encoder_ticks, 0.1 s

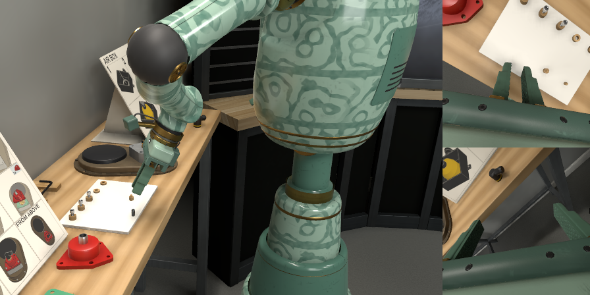R joints -27 65 -25 119 -16 -23 -75, 324 -306 954, 73 29 -62, 4 -92 -39, 110. L joints 14 74 -70 129 35 -88 -35, 249 383 937, 33 31 -89, 70 -72 0, 17. Torso joints 502. Base. Camera -426 1113 1422, 50 -79 -37, -84 -55 4
1742,2783,1765,3401,1870,1791,1197,110,2203,2887,1254,3518,2448,1042,1655,17,502,0,0,2048

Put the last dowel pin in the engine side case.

1742,2783,1765,3401,1870,1790,1197,110,2191,2880,1248,3490,2429,1063,1663,17,502,0,0,2048
